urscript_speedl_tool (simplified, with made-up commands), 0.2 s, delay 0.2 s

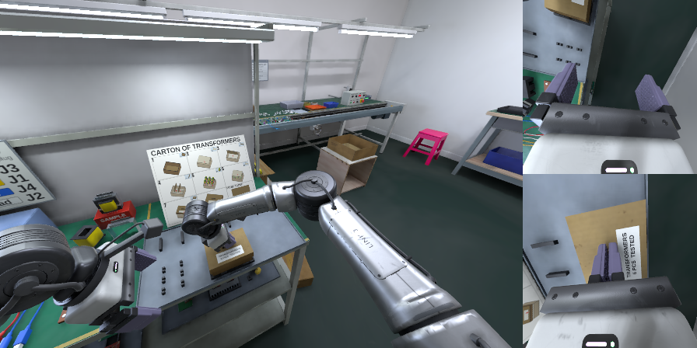R -110 527 371, 40 90 18, 42 0 -91, 3. L -217 356 154, 33 91 25, 49 6 -87, 94. Base. Camera 609, 0 55 83, 100 0 0

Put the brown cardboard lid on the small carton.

right: speedl(in_tool([0.000, 0.000, 0.000, 0.00, 0.00, 0.00]), a=5)
right: rq_move(200)
left: speedl(in_tool([0.000, 0.000, 0.000, 0.00, 0.00, 0.00]), a=5)
left: rq_move(0)
set_base([0.000, 0.000, 0.00])
